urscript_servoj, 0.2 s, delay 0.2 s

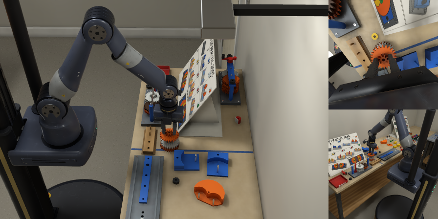R joints -4 38 97 1 45 100, 479 30 881, 0 1 -100, 99 -11 0, 30. Torso joints 505. Base. Camera 527 -1120 2022, -4 75 -67, 100 4 -2
servoj([-0.0667, 0.6705, 1.6890, 0.0088, 0.7783, 1.7451])
rq_move(185)
set_torso([0.505])
set_base([0.000, 0.000, 0.0000])

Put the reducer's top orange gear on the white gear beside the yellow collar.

servoj([-0.0663, 0.7163, 1.6932, 0.0102, 0.7295, 1.7430])
rq_move(208)
set_base([0.000, 0.000, -0.0001])
